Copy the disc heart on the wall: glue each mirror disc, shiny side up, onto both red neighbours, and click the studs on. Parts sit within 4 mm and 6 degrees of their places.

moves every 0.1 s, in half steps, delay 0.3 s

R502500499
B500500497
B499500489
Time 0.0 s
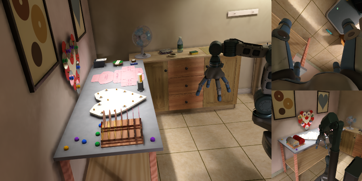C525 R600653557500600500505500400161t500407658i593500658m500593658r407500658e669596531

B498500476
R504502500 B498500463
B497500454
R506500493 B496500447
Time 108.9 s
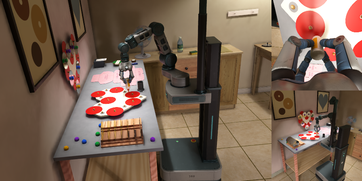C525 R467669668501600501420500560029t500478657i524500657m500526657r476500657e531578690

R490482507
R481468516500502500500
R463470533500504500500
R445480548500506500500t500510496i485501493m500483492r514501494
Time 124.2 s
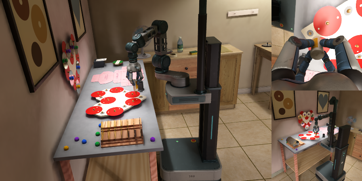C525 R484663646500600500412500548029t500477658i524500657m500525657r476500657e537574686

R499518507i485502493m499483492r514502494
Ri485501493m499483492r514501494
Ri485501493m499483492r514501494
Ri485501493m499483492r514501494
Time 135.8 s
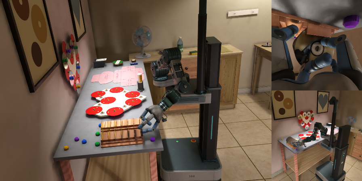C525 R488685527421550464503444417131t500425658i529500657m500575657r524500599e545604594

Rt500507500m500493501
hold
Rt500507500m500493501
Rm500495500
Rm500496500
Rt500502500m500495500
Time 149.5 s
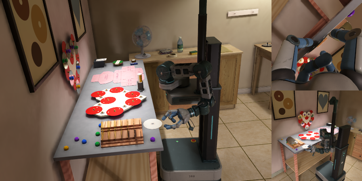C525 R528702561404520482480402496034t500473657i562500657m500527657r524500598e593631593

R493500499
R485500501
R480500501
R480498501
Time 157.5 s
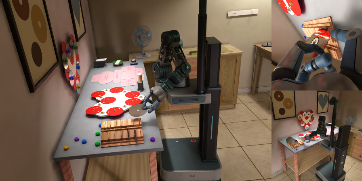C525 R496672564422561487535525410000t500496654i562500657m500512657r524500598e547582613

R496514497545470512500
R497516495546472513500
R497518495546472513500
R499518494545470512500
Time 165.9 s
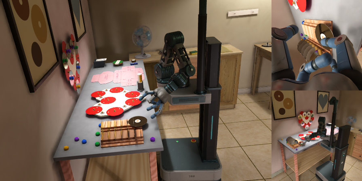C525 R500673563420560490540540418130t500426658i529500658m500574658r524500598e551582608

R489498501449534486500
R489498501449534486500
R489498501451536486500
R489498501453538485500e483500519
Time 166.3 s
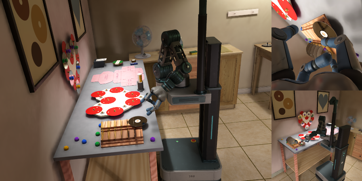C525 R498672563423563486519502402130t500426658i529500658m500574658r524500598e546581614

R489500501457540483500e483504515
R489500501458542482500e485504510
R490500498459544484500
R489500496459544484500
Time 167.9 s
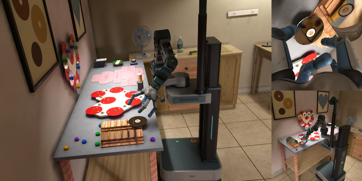C525 R489674561439578485421440511130t500426658i529500658m500574658r524500598e534581623

R492506497460544481500
R492506497458544482500
R491508500458544482500
R493512499461542483500
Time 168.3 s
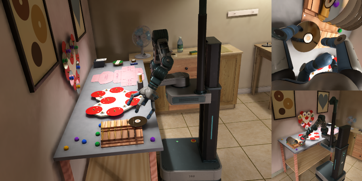C525 R487676560443580481423457548130t500426658i529500658m500574658r524500598e532581627

R493524494469534486500
R491538491478524491500
R492546493
R496542495497504499500
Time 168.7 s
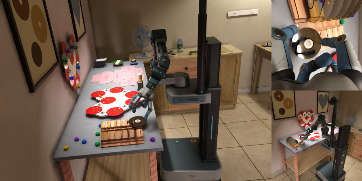C525 R486678560446580474444489582130t500426658i529500658m500574658r524500598e530581629

R501526497
hold
R501500502
hold
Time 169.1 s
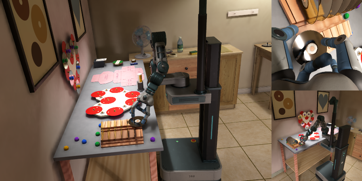C525 R484686558446580472453500589130t500426658i529500658m500574658r524500598e529584624

hold
hold
R501510502
R501518502
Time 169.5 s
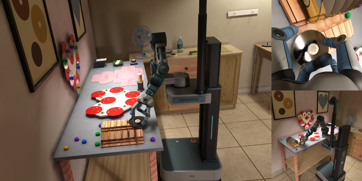C525 R484687558446580472454500589130t500426658i529500658m500574658r524500598e529584623

R501520502
R501518502
R500518500
R502516499
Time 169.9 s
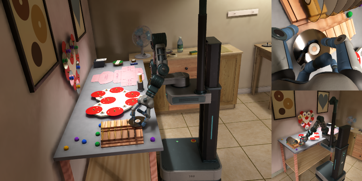C525 R484690558446580472453500588130t500426658i529500658m500574658r524500598e529585622

R500510500
hold
hold
hold
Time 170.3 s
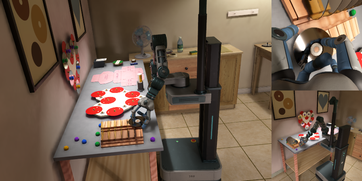C525 R485694558446580472453499588130t500426658i529500658m500574658r524500598e529587619

Rt500508500m500493501
hold
Rt500508500m500493501
Rt500504500m500495500
Rt500504500m500496500
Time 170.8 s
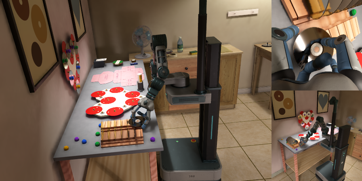C525 R484694558446580472453500588123t500430658i529500658m500571658r524500598e529587619

Rt500506500m500495500
Rt500507500m500494500
Rt500508500m500493501
hold
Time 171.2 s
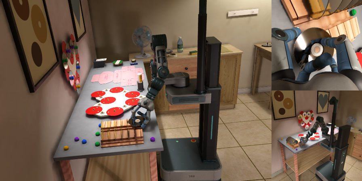C525 R484694558446580472453500588115t500434658i529500658m500568658r524500598e529587619

hold
R500484500
R501468502
R500458504
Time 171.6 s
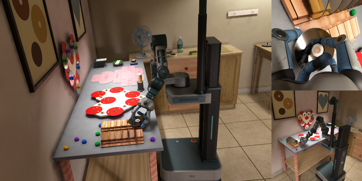C525 R484694558446580472453500588113t500437658i529500658m500569658r524500598e529587619

R495458513500498500500
R485468534503490501500
R476480556505482502500
R470490572505476502500
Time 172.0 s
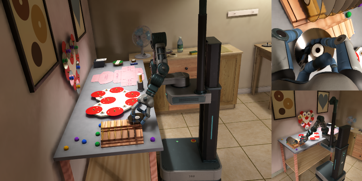C525 R485688558446580472453500588113t500438658i529500658m500569659r524500598e529584623

R468494577505474502500
R467498580507476501500
R465500581507476501500
R465502581505476502500
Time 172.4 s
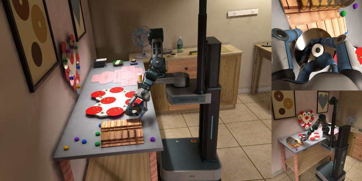C525 R479683571450580467441496581113t500438658i529500658m500569659r524500598e526580636

R465506581505476502500
R467508580506474504500e494500567
R466510578504474505500e493506565
R467512580504476505500
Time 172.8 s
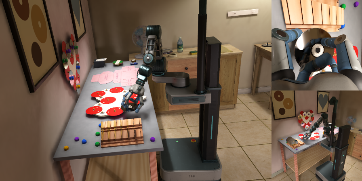C525 R472683588455581462428492568113t500438658i529500658m500569659r524500598e524577653

R468512577504476503500
R475510559504480503500
R480506541504486503500
R491504522
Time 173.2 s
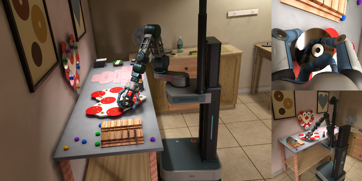C525 R465686605460581457417487554113t500438658i529500658m500569659r524500598e522578666

hold
hold
hold
R502512499
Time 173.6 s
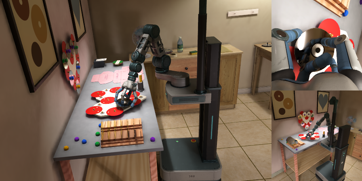C525 R462687612462581455413485546113t500438658i529500658m500569659r524500598e520578672

R502524499499500503500
R502526499
R502520499501500502500
R500516500501500502500
R500514500
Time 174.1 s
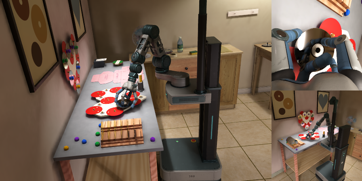C525 R462690612462581455413484546113t500438658i529500658m500569659r524500598e519579671

hold
R500502500
hold
hold
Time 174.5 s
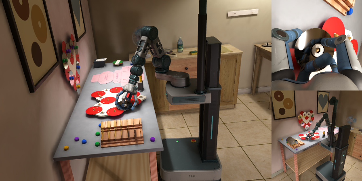C525 R462693612461580455413483546113t500438658i529500658m500569659r524500598e517580668

Rt500488499m500504500
Rm500506499
Rt500488499m500507499
Rt500493500m500504499
Rt500498501m500501500
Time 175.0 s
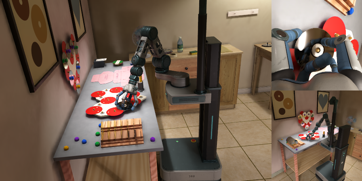C525 R462694612461580455413483546115t500435657i529500658m500570659r524500598e516580668

Rt500501501
Rm500499500
hold
Rt500501500
hold
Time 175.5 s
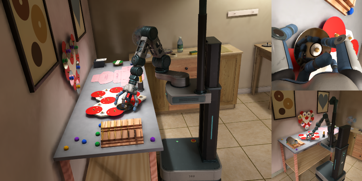C525 R462694612461580455413483546132t500424658i529500658m500575658r524500598e516580668

hold
R507484497
R515462489e534488521
R525442473504494505500e550484525
R530430457510488511500
R532438432517478523500
R532454414524468533500
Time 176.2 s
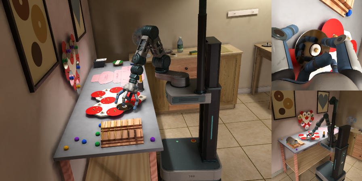C525 R464690611461580455413483546130t500425658i529500658m500574658r524500598e520579670

R531462403528464535500
R531462401529462537500
R531466403529462537500
R533470402527462538500
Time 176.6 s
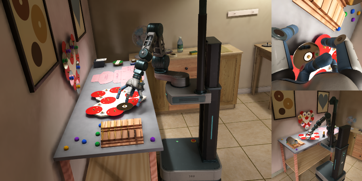C525 R470677598455579458411465529130t500425658i529500658m500574658r524500598e528576669

R534474400530464539500
R534478400533466537500
R533482398535468536500
R532486399537468536500
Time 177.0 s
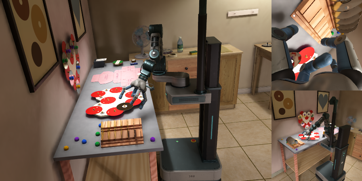C525 R477670577446574460421439494130t500425658i529500658m500574658r524500598e528577655

R533490398539468535500
R532496400538470533500
R526506406536470534500
R515520415537468536500
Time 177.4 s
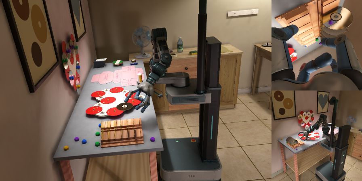C525 R483665556436568464445427459130t500425658i529500658m500574658r524500598e532581634

R499544432539470535500
R485564450540474532500
R477568466535478528500
R476560478527482520500
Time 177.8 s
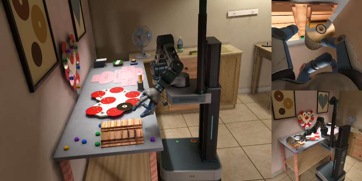C525 R488666538429563467471432433130t500425658i529500658m500574658r524500598e539588611

R475544490515490513500
R476530496
R478520500500498500500
R479516501
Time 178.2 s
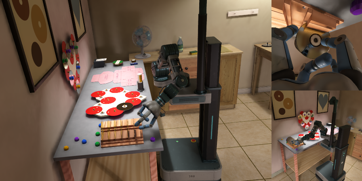C525 R485679527422555470500452412130t500425658i529500658m500574658r524500598e542599594

R486510502500500500500
hold
hold
Rt500508500m500493501
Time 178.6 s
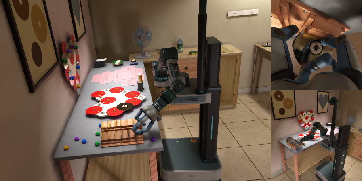C525 R480684526421554470503454411130t500425658i529500658m500574658r524500598e540603591

hold
R500500500t500508500
Rt500505500m500496500
hold
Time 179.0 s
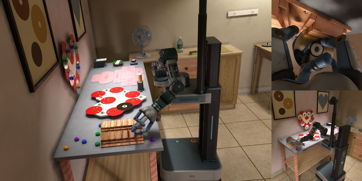C525 R479685526421554470503455411123t500430658i529500658m500571658r524500598e540603591

Rt500505500m500497500
Rt500506500m500496500
Rt500507500m500495500
Rt500507499m500494500
Rm500493500r499500500
Rt500505500
hold
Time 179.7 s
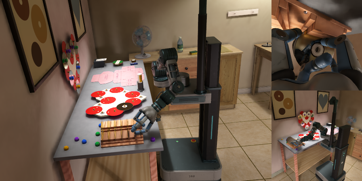C525 R479685526421554470503455411114t500436658i529500658m500569658r524500598e540603591

R502496499
R502480499
R501462502
R505450506496502497500
R513444514491508495500
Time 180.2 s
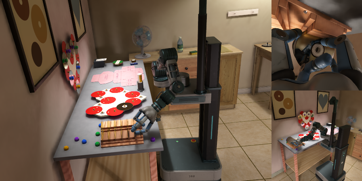C525 R479685526421554470503455411114t500437657i529500658m500570658r523500598e540603591

R524442533479520488500
R530448554467532482500t500498500r501500500
R516464581460540481500t500497500
R494482598457544483500t500497500
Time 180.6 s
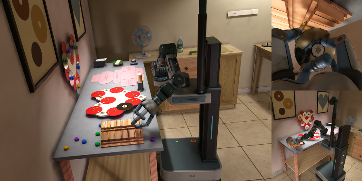C525 R481674528421554471498450413113t500437657i529500658m500569658r523500598e540597596

R480494607457544483500t500500501m500493500
R475498611457544483500t500504501m500493500
R475500611458546482500t500508501e481484582
R474500612458546482500e481484582
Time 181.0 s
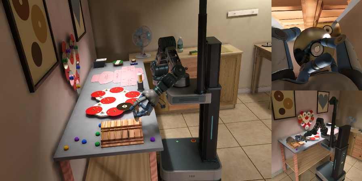C525 R484667543421556476472432433115t500433657i529500658m500566658r524500598e540589609

R474500612457544483500t500504499m500497499
R476502609457544483500m500496500
R477502610458544482500t500503499m500495500
R477502610459544484500t500505499m500493500
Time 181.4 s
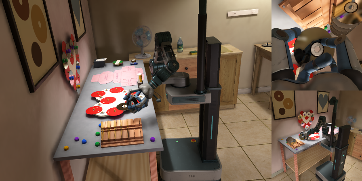C525 R478667570422560483444421476113t500434658i529500658m500566658r524500598e536585626

R477506610459544484500t500507500
R479508610458546487500t500508500
R479510610459548488500
R481510609461550492500
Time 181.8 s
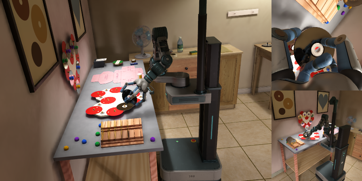C525 R473668594425565488435427521113t500435657i529500658m500566657r524500598e533580645

R483512608462550494500
R483514608462550494500e517498563
R481516609462550494500e526502563
R484516610462550494500e527500558
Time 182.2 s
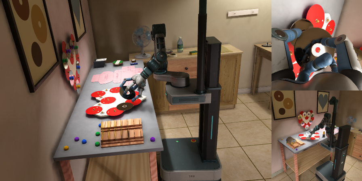C525 R469670617426567494445445563112t500436657i529500658m500567657r524500598e533577662

R484518610462550494500e528500555
R484518610462548494500e528500553
R484518610460548495500e524498551
R484520607460548495500e521502543
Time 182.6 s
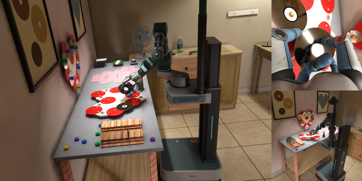C525 R465674641428570502472470591112t500436657i529500658m500567657r524500598e538577675

R485532598464548495500e508506527
R489540583467546496500
R491540555475536499500
R495534531485524501500
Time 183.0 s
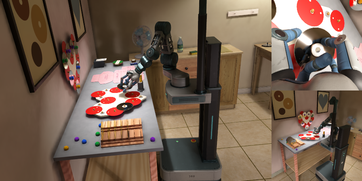C525 R462679664433574506507499600112t500436657i529500658m500567657r524500598e543577685

R500520513
R500506504497502499500
hold
R500498500500500500500
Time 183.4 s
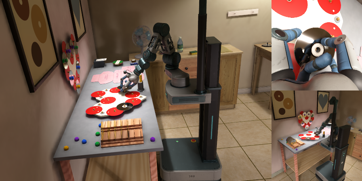C525 R460687675435575509530514594112t500436657i529500658m500567657r524500598e540579686

hold
hold
R497512499502500499500
R495522498504500498500
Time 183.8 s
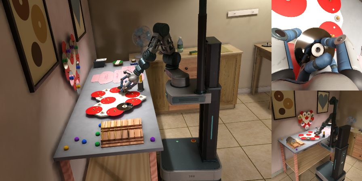C525 R461687675435576509530515594112t500436657i529500658m500567657r524500598e540579686

R494524496
R496520497502500499500
R500516500
R500514500
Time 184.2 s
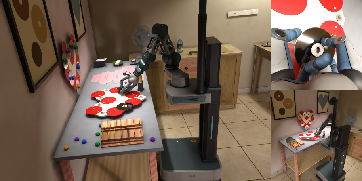C525 R460690675436576510530513594112t500436657i529500658m500567657r524500598e537580684

R500508500
hold
hold
Rt500490500m500505500
